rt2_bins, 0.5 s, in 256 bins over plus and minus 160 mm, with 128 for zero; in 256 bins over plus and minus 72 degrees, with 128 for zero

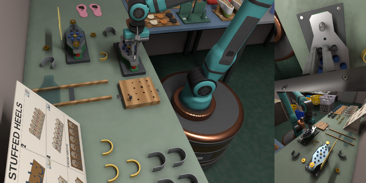R 354 -254 841, 0 0 -100, 86 -51 0, 11. Camera 1024 349 1512, -53 -44 -72, -70 72 7

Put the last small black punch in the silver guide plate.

0 129 128 141 128 128 128 195
